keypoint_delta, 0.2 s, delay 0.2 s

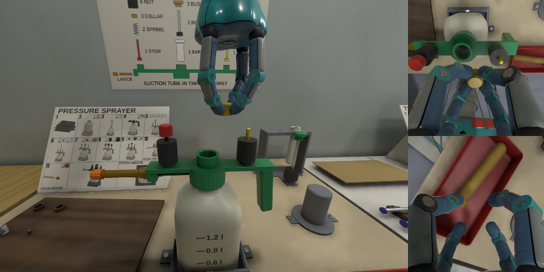R 332 211 106, -46 89 4, 10 1 100, 43, tips 0 -29 123, 28 0 123, 0 28 123, -28 0 123. L 31 17 203, 0 100 -1, 67 0 74, 14, tips 0 13 123, 14 0 122, 0 -15 124, -14 0 123. Base. Head 2 17. Camera 320, 0 30 96, 100 0 0

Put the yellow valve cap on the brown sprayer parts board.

R499500500500500496501500505i500500500m500500500r499500500 L394499475488500490507500512t500488494i485500492m500520489r518500490 B500500500
